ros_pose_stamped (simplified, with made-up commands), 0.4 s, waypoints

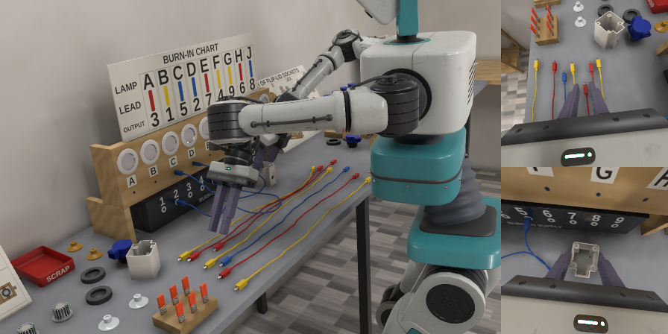R 565 -176 834, 49 -12 -86, -23 -97 0, 59. L 485 231 834, 8 56 -82, 99 -15 0, 26. Base. Camera -138 1121 1393, 47 -81 -35, -88 -46 -11
right_pose: {position: {x: 0.5650, y: -0.1764, z: 0.8336}, orientation: {x: 0.959, y: -0.114, z: 0.259, w: 0.032}}
right_gripper: {position: 0.0592}
left_pose: {position: {x: 0.4852, y: 0.2308, z: 0.8344}, orientation: {x: -0.724, y: -0.621, z: -0.226, w: 0.196}}
left_gripper: {position: 0.0258}
base: {forward: 0.0000, left: 0.0000, turn_left: 0.000}

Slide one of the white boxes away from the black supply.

right_pose: {position: {x: 0.5458, y: -0.1732, z: 0.8317}, orientation: {x: 0.959, y: -0.113, z: 0.259, w: 0.032}}
right_gripper: {position: 0.0552}
left_pose: {position: {x: 0.4851, y: 0.2308, z: 0.8345}, orientation: {x: -0.724, y: -0.621, z: -0.226, w: 0.196}}
base: {forward: 0.0002, left: 0.0000, turn_left: 0.000}
